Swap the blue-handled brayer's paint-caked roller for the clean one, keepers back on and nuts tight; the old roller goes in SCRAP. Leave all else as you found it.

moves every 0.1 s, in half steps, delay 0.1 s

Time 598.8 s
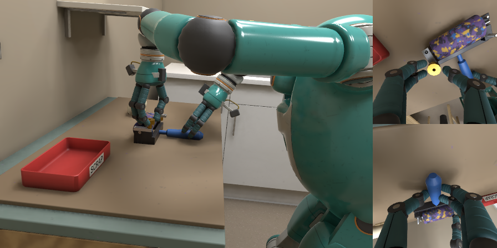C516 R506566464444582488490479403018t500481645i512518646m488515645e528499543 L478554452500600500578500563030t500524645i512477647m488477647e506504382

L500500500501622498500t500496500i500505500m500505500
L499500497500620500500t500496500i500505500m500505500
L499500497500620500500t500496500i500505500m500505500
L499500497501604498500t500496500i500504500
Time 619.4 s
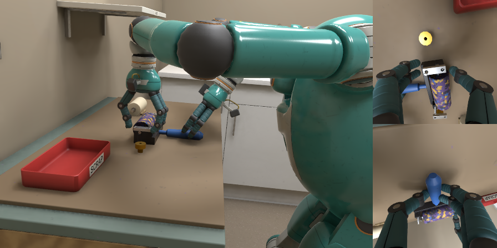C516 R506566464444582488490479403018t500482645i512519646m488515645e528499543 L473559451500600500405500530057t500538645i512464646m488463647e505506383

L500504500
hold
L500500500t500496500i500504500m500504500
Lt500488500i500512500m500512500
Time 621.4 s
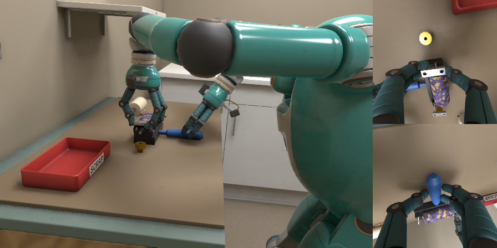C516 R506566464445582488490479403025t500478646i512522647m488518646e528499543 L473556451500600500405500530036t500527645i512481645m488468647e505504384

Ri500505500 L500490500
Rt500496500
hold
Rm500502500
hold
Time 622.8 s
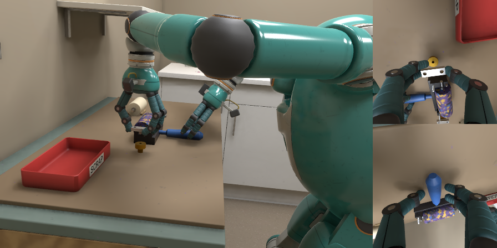C516 R506566464445582488490479403039t500472646i512527647m488528646e528499543 L473558435500600500405500530036t500527645i512481645m488468647e511504371

L500530496
L500522500
L500514500
L500512500t500492498m500511498
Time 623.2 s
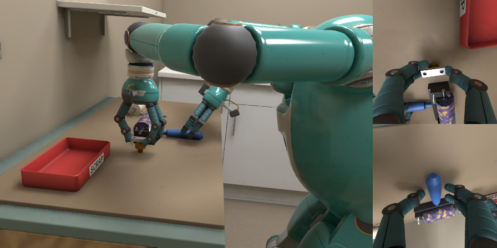C516 R506566464445582488490479403039t500472646i512527647m488528646e528499543 L473563435500600500405500530036t500527645i512481645m488468647e511506370

Lt500497500m500504500
Lt500501500i500499500m500499500
Lt500502500i500498500m500498500
Lt500503500i500496500m500497500
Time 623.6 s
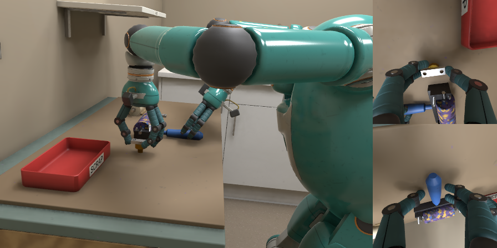C516 R506566464445582488490479403039t500472646i512527647m488528646e528499543 L473564435500600500405500530039t500529645i512480645m488466647e511507370

Lt500504500i500495500m500496500
Lt500507500i500488501m500495500
Li500489502m500498500
Li500491502m500501500
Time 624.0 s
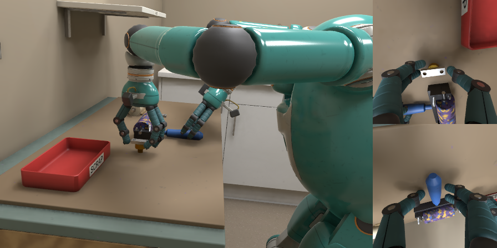C516 R506566464445582488490479403039t500472646i512527647m488528646e528499543 L473564435500600500405500530052t500535645i512470646m488462647e511507370

Li500495501
hold
hold
R503484499 L500490500
R504468500 L500478500
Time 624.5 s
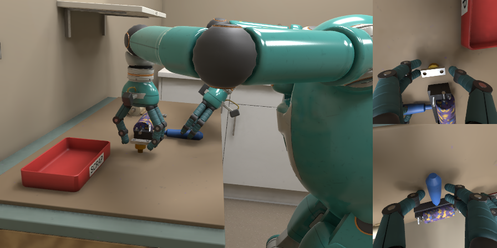C516 R506566464445582488490479403039t500472646i512527647m488528646e528498543 L473563435500600500405500530055t500536645i512465647m488464647e511507370

R508450503 L500468500
R507442507497502501500t500496500i500504500m500504500 L500466500t500504500i500495500m500497500
R501446517494508499500t500487500i500513500m500512500 L499464502501498498500t500506500i500494500m500495500
R490458531489514498500t500487500i500513500m500513500 L500466504
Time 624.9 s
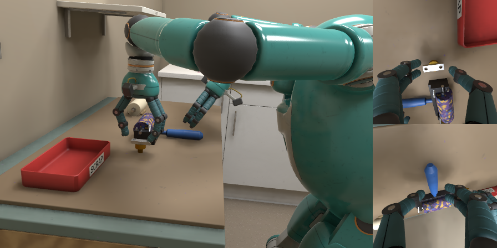C516 R507555465444582488489478403043t500470646i512529647m488530647e529492546 L473557435500600500404500530058t500538645i512463647m488463647e511503371

R476472546483522497500e519488557 L500472512503498499500
R465482561478530494500 L499476521506496499500
R453488577474538493500 L499486528508494498500
R445492588468544492500 L500496535512494496500
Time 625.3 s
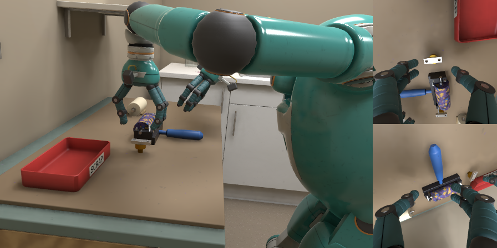C516 R501549476445582487471466411065t500458646i512540647m488541646e535491561 L473551438501600503404500527066t500542645i512460647m488459647e510502372

R440496597462548489500 L500500542513492494500
R438498600461548487500 L500500549515490495500
R437502602459548486500 L500500554517490496500
R438504600457548485500e557520568 L500502557518488494500
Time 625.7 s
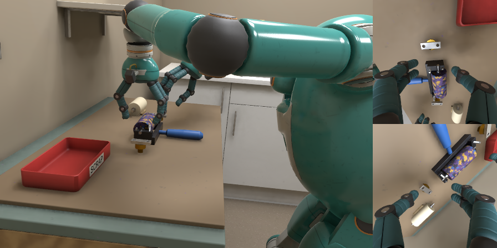C516 R488548497447583482440448439065t500458646i512540647m488541646e546498580 L473550448504599514402501521066t500542645i512460647m488459647e508504376

R441508600458546484500e551516555 L500502554516488493500e489508521
R441510595459544482500 L499502551516490493500e492506521
R446512587462540481500 L499500544513492494500
R454512575466534483500 L498502537512492496500
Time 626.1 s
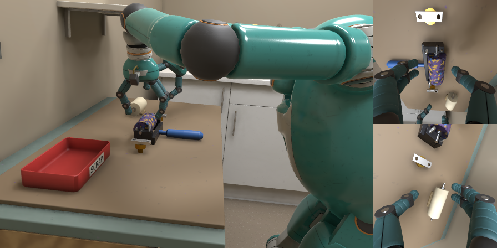C516 R475550518451583474418445481065t500458646i512540647m488541646e556501589 L474550459507596526401504514066t500542645i512460647m488459647e506506381

R465516561473528486500 L500504531510494495500
R472510546479522489500 L500500523508496495500
R481506531486514492500 L501500517506496499500
R488504519491508495500 L502500513504498500500
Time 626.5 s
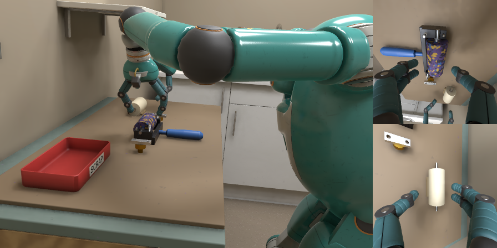C516 R468552529454582467412453508065t500458646i512540647m488541646e558505591 L473551466510594532401507510066t500542645i512460647m488459647e506508383

R495502509 L500500507
L499500502501500498500
hold
hold
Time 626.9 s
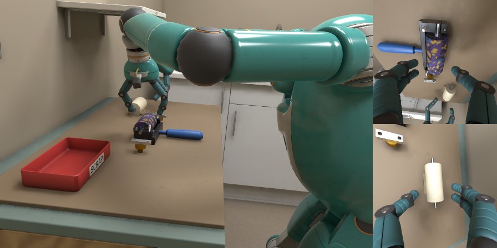C516 R467553531454582466411455511065t500458646i512540647m488541646e558505591 L474551467510594534401507509066t500542645i512460647m488459647e505508384

L500500500
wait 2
R493508493499500494500 L500512500
R484516488498500487500 L501524498
R480524483498498485500 L501528498
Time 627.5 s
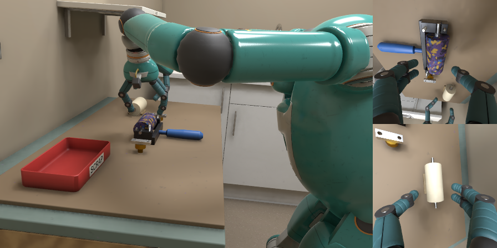C516 R466554530457583465410457511065t500458646i512540647m488541646e555506589 L474552467510594533401507509066t500542645i512460647m488459647e506510384

R480526483498498485500 L501526498
R483528485498498487500 L502524501
R487528487499498490500 L500522500
R492524490500498493500 L500520500
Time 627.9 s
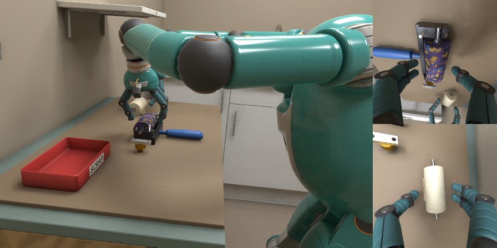C516 R462560527466587464406467510065t500458646i512540647m488541646e549509582 L474558467510594534401507509066t500542645i512460647m488459647e506512383

R494520491500498493500 L500518500
L500510500
R498504499
hold
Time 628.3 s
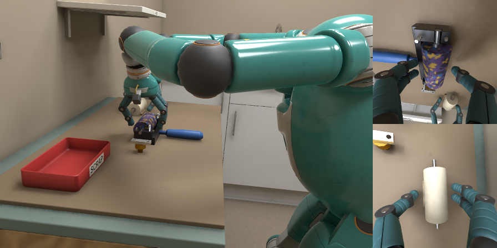C516 R461563525470588463405471509065t500458646i512540647m488541646e547510580 L474561467510594534401507509066t500542645i512460647m488459647e506513383

Rt500508500i500492500m500492500 Lt500491500i500508500m500508500
Rt500512500i500488500m500488500 Lt500488500i500512500m500512500
Rt500512500i500488500m500488500 Lt500488500i500512500m500512500
Rt500502500i500498500m500498500 Lt500498500i500502500m500502500
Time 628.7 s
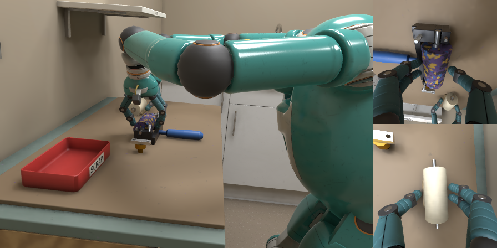C516 R461563525470588463405471509046t500468646i512531647m488532647e547511580 L474561467510594534401507509046t500532646i512469647m488469647e506513383

Rt500507498i500495499m500495499 Lt500492498i500506499m500506498
Rt500514496i500490497m500489497 Lt500485496i500512497m500511497
Rt500518494i500486496m500485496 Lt500480494i500515496m500515496
Rm500486497 Lm500513497
Rt500518495i500485497m500484497 Lt500480494i500516496m500514496
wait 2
Rm500484496
hold
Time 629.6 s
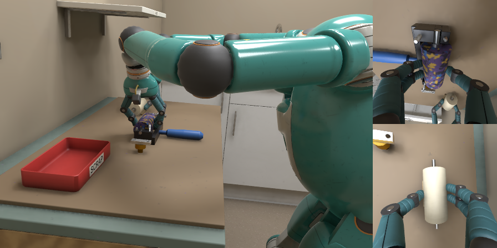C516 R461563526470588463405471509041t500471645i512528646m488530646e547511580 L474561467510594534401507509041t500529645i512470646m488472646e506513383

R502496501 L500496500
R500488500 L500488500
R501480498 L500480500
R500474496501500503500 L500474500
R503474492501500506500 L501468498
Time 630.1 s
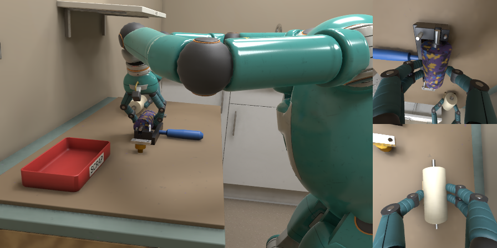C516 R461560525470588464405471509041t500471645i512528646m488530646e547509580 L474558467510594534401507509041t500529645i512470646m488472646e506512383

R503472488500500507500 L500460500
R505468480501500510500 L498454496501500503500
R505464473500500514500e506478509 L494456487501500506500
R509466463500500514500 L487466471501500510500
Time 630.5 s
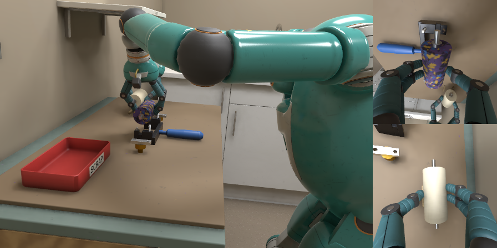C516 R462553521463586464407463508041t500471645i512528646m488530646e548506582 L473549466508594534401505509041t500529645i512470646m488472646e506507382

R512470451500500512500 L480480457501500517500
R512478439501500510500 L470488442501500524500
R511484434 L464490426504502528500
R512490427 L459492414504502528500
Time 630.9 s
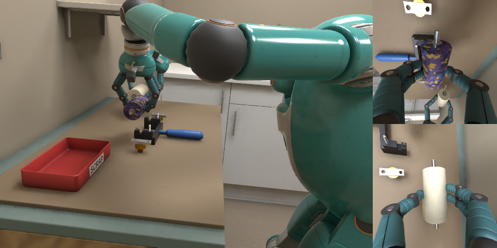C516 R464548509457583465410457508041t500471645i512528646m488530646e546503580 L466545454493593535401488510041t500529645i512470646m488472646e511505371

R511494425 L457496410502502527500
R512498423499500497500e470494460 L453500409501502522500
R512498423e468492457 L451502408500502514500
R511500425499500494500e470494453 L451506408501500510500
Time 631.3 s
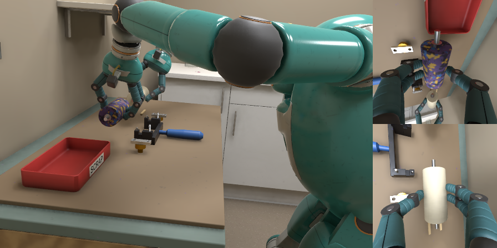C516 R467548493458583465410458509041t500471645i512528646m488530646e540502572 L456545434478590537404473511041t500529645i512470646m488472646e519504359

R512502427500500493500 L450512410500500504500
R509498435499500494500 L449510415498500499500
R508504446500500493500 L453516419497502493500
R507502455500500493500 L458516432498502492500
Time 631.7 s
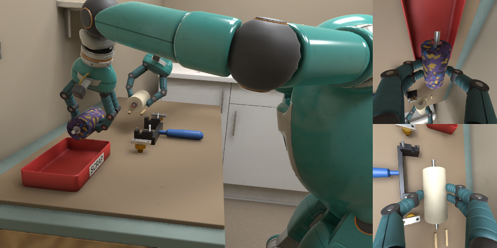C516 R469548478462585464408462509041t500471645i512528646m488530646e534502562 L445548416479591537404473512041t500529645i512470646m488472646e521505357

R505500461499500494500 L466512444500500493500
R505498470498500496500 L478510460499500494500
R504498479 L485504474
R502498489 L491502488498500499500
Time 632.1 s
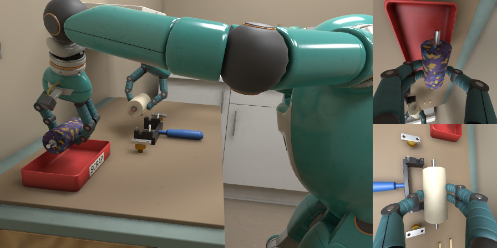C516 R470548471465586464407466509041t500471645i512528646m488530646e532502556 L439550406483592537403477512041t500529645i512470646m488472646e519506360

R502500497
hold
hold
R500500500501500498500
hold
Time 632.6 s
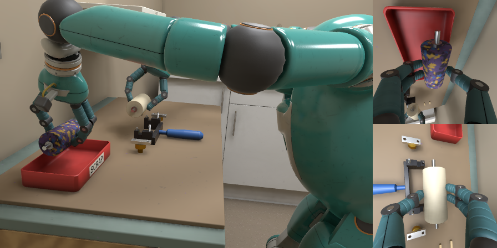C516 R470549471465586464407466509041t500471645i512528646m488530646e531502556 L439551406483592536403478512041t500529645i512470646m488472646e519506360

R500498500
hold
hold
hold
R504500498499500494500 L503508499
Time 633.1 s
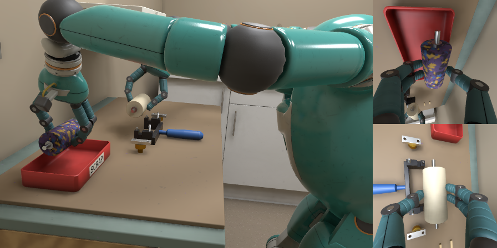C516 R470549471465587464406466509041t500471645i512528646m488530646e531502555 L439551406483592536403478512041t500529645i512470646m488472646e519506360

R506502494496498488500 L507516500500498500500
R508504491495498481500 L507520500
R512504488496498476500 L504520500500498500500
R513504487495498474500 L504522500
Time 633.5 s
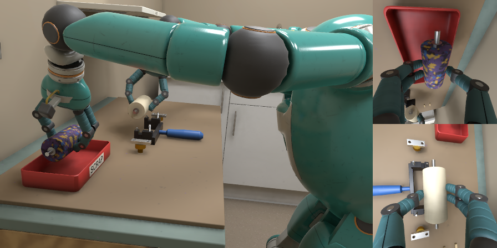C516 R472550469477589461403479509041t500471645i512528646m488530646e530503552 L440555406483592536403478511041t500529645i512470646m488472646e520508359

R512506488494498472500 L503520502
R509506489494498475500e493506477 L502518501
R507508493495498481500e494504482 L500514500
R505514496495500490500e498512492 L501510498
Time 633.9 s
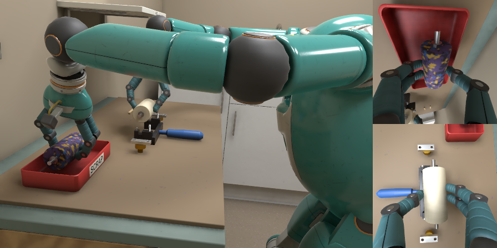C516 R474551467494590457400497508041t500471645i512528646m488530646e528505547 L440559406483592536403478511041t500529645i512470646m488472646e520510358

R504522498494500494500e503518502 L500506500
R502522501494500499500 L500506500
R501520503496500500500 L500510500
R501508503497500501500 L501504498
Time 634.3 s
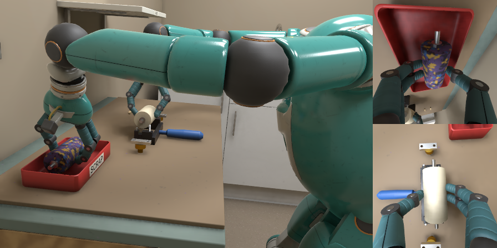C516 R475556467497589454400500508041t500471645i512528646m488530646e529509548 L440561406483592536403478511041t500529645i512470646m488472646e520510359

L501504498t500485496i500513497m500511498
Lt500495499i500504499m500504499
L500502500t500501500i500499500m500499500
R500500500 Lt500502500i500498500m500498500
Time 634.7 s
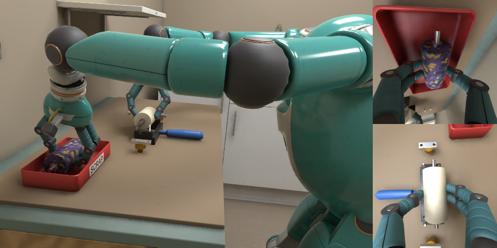C516 R475556467497588453400500508041t500471645i512528646m488530646e529509548 L440562406483592536403478511043t500530645i512469646m488471646e520511358

Lt500503500i500497500m500497500
Lt500504500i500496500m500496500
Lt500505500i500495500m500495500
Li500497500
Lt500503500i500498500m500497500
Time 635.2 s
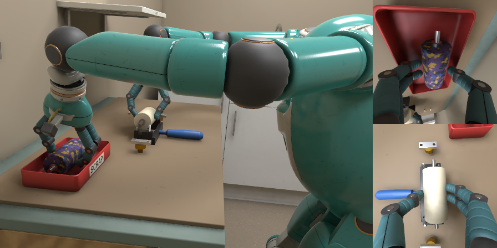C516 R475556467497588453400500508041t500471645i512528646m488530646e529509548 L440562406483592536403478511053t500535645i512465646m488466646e520511358

hold
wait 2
R501498498
R500498496499500502500
R499500494500500504500
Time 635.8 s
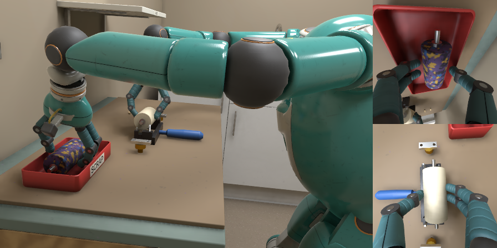C516 R475556466496588453400500508041t500471645i512528646m488530646e529510548 L440562406483592536403478511056t500537645i512464646m488464646e520511358

R499502497
R500504500
R499504502
R499504502
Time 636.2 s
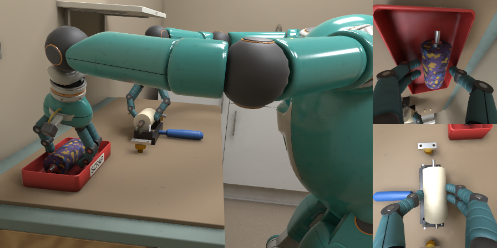C516 R475557466495588453400498508041t500471645i512528646m488530646e529510548 L440562406483592536403478511056t500537645i512464646m488464646e520511358

R500506500
R502504501
R501502506
hold
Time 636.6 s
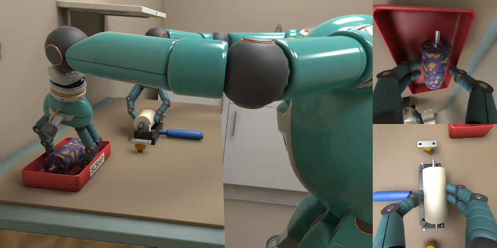C516 R475558466495588453400498508041t500471645i512528646m488530646e529511549 L440562406483592536403478511056t500537645i512464646m488464646e520511358

R501500503
R500502500503500499500
R501504498506500499500
R499506497507500500500
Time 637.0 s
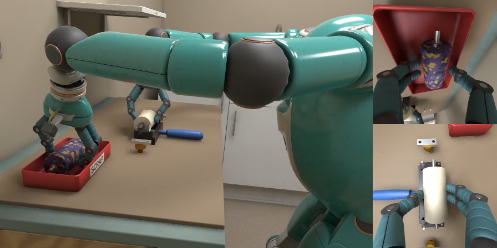C516 R475559467495589455400499508041t500471645i512528646m488530646e529510548 L440562406483592536403478511056t500537645i512464646m488464646e520511358

R499506497507500500500
R501506498506500499500
R500506500504500500500
R500506500504500500500
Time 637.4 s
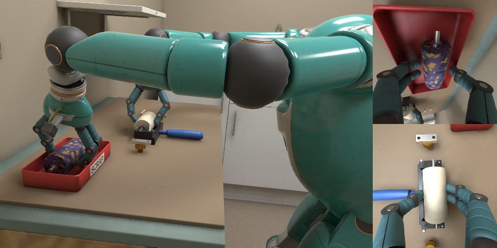C516 R475561466496591459400499508041t500471645i512528646m488530646e528510546 L440562406483592536403478511056t500537645i512464646m488464646e520511358

R500504500
hold
R500500500
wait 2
R500500500t500510498i500493499m500492499
Rt500501500i500499500m500499500
Rt500499500i500501500m500501500
